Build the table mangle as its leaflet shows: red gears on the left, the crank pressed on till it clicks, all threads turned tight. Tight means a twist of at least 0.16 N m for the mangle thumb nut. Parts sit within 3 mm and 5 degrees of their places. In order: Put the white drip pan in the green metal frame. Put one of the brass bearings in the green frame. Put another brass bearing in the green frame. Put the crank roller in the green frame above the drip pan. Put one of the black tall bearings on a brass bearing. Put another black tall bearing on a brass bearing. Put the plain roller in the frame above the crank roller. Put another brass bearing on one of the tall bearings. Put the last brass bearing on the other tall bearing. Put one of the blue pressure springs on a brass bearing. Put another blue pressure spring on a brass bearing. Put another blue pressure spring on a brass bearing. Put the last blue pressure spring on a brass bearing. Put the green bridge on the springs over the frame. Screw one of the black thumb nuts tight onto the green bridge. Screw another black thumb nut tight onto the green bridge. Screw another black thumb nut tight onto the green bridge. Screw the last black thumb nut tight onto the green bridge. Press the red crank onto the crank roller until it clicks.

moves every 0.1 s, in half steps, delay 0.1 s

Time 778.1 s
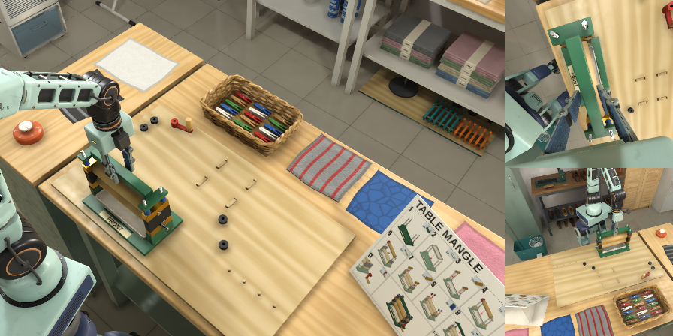C552 R423760446499600499564502576040e388641383

hold
R500482500
R500458500500502500500
R508434495500506500500
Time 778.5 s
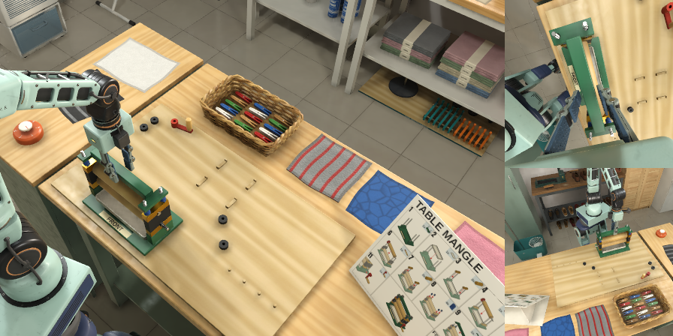C552 R423757446499600499565502576040e387641382

R520422491500512500503
R545430480500530500500
R571446471500548500500
R592470464498560499500
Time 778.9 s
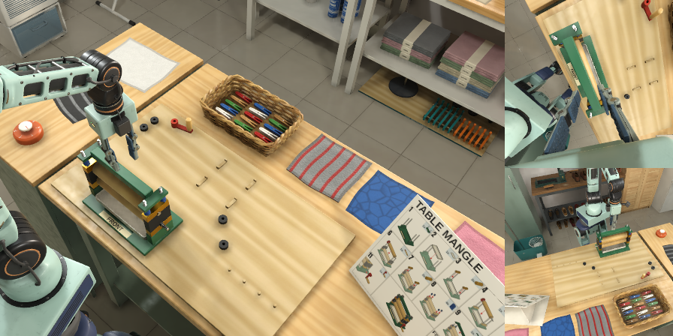C552 R430742443499600500576501565043e383641377

R598494461498564499500
R602514459498566499500
R599528459500566500500
R594542463501564498500
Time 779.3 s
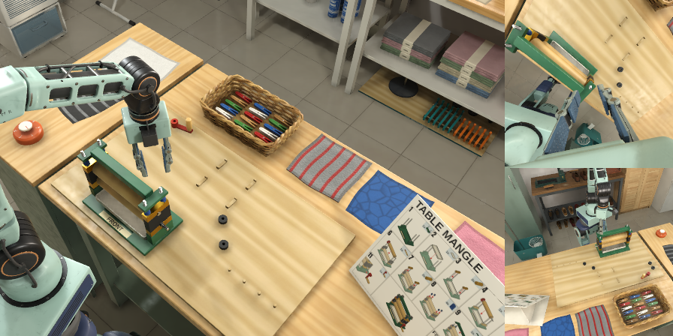C552 R454743434498600500599502516043e392641382

R591550466499560497500
R583560466499554497500
R580570468499552497500
R573578472499548497500
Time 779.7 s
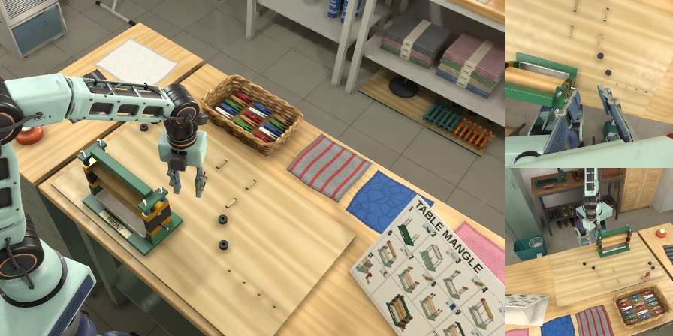C552 R471754428499600499597501477043e402643386

R564584475498542499500
R555594479498536499500
R544598485501528498500
R532596489502520497500
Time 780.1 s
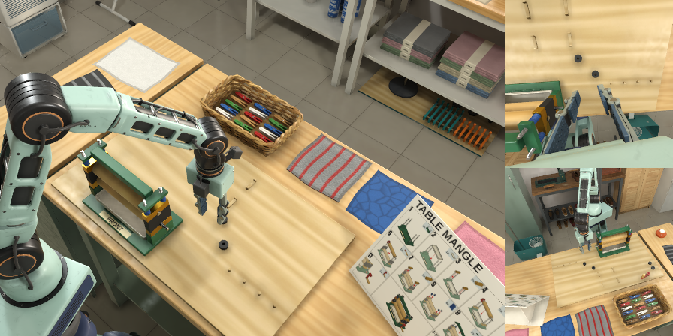C552 R485775422498600499585501447043e422651395

R523592493499514497500
R514578497499510497500
R507564500
R501544498
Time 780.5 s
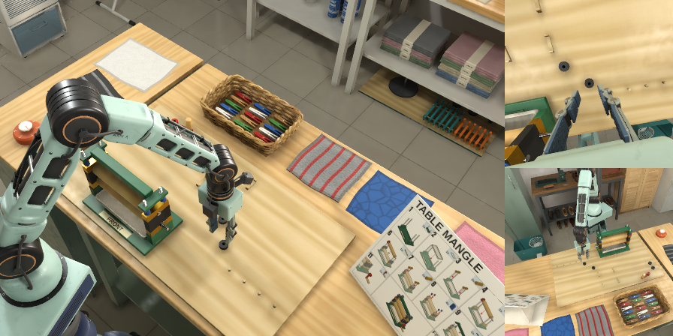C552 R489793421499600498580500440043e433658400

R500528500
R499514502500500500500
hold
hold
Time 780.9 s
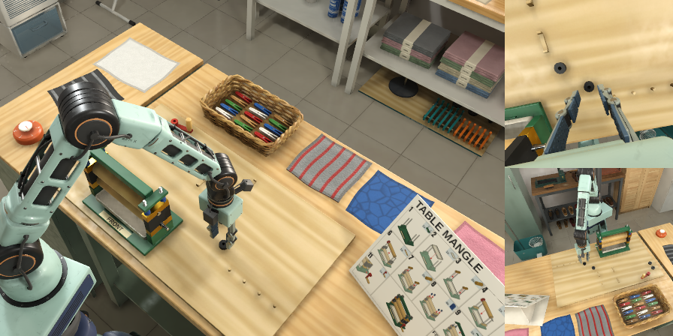C552 R488797421499600498580500440043e435660401

hold
R502512501
R504526500
R504532500
R502530501
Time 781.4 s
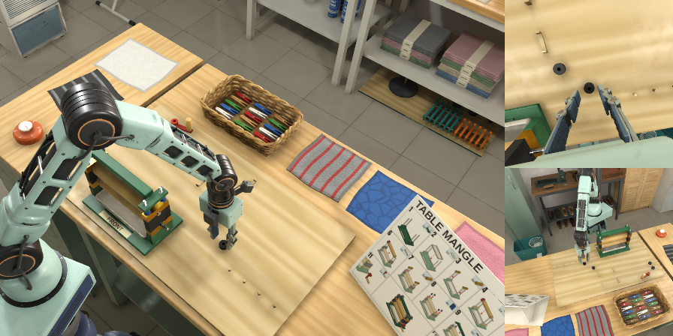C552 R489800421499600498580500440043e438663402

R500524500
R500516500
R500508500
hold
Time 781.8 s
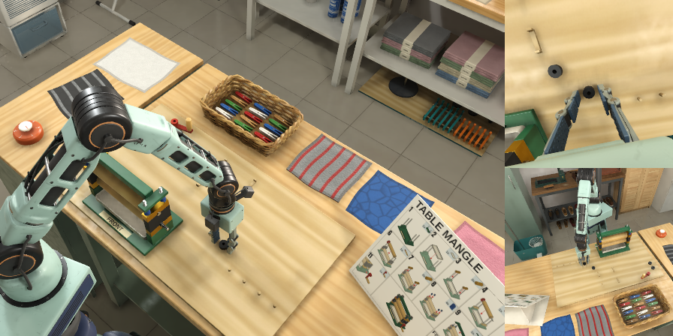C552 R489805421499600498580500440043e440665403

hold
R500500500502500501477
hold
hold
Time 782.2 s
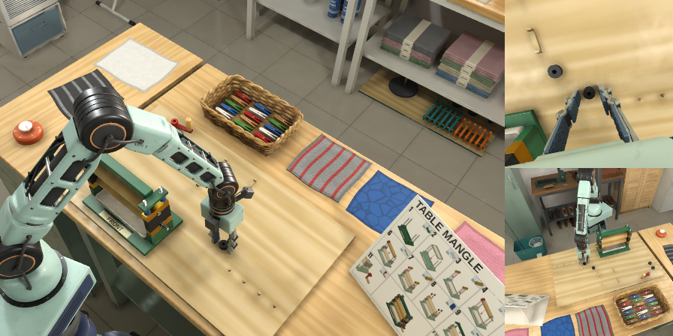C552 R489805421499600499580501440039e440665402

hold
hold
hold
R500500500500500500492
hold
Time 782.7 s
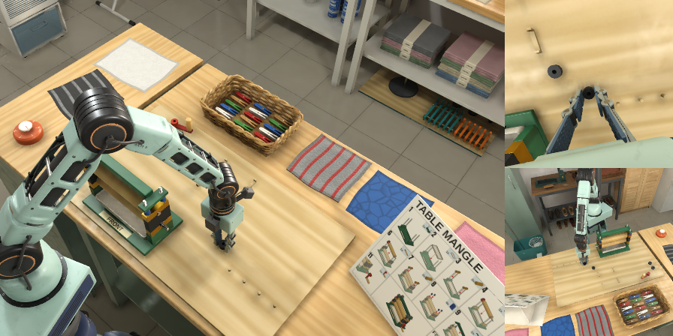C552 R489805421499600499580501440025e440665402

hold
hold
hold
R500482500
R500462500
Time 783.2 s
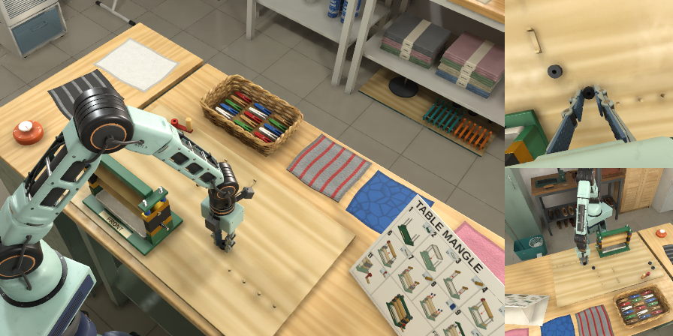C552 R489805421498600499580501440025e440665402

R497438501
R495418501
R486406503500502500500
R479406508500504500500
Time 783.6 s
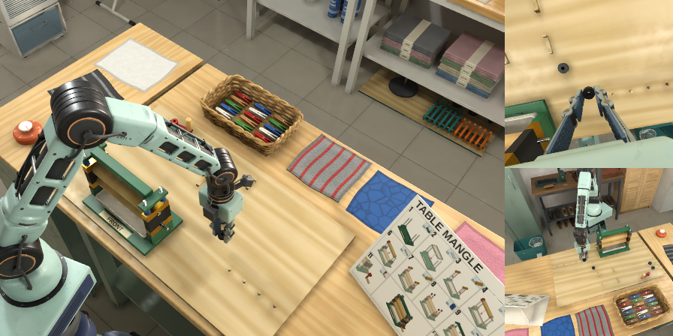C552 R488787421499600500580500440025e429656398

R468406514500504500500
R460412516499506502500
R451418520499508502500
R443424524499508502500
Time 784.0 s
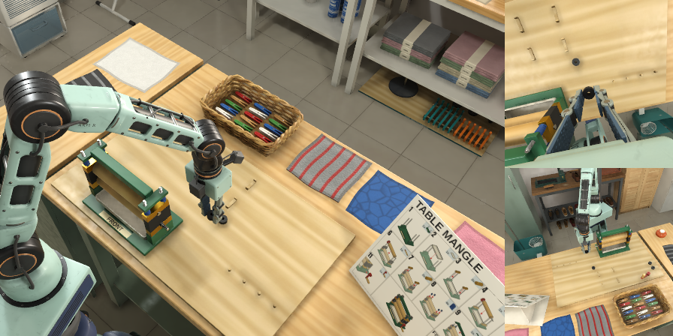C552 R479768425500600499577500436025e414647393

R436430529499508502500
R430438531499510502500
R430452531500510500500
R434462528500510500500
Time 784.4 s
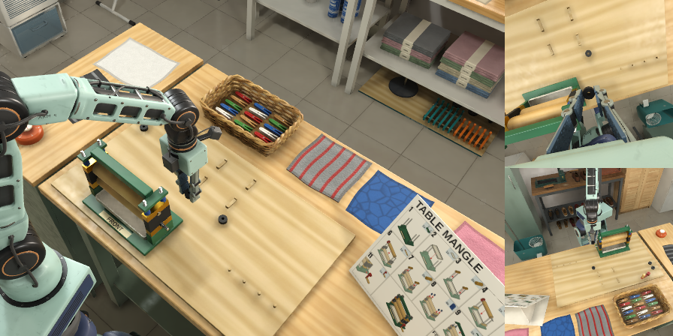C552 R467755430500600499573499432025e403644389

R441472525501508503500
R453480521501506503500
R467488515499506502500
R479494508
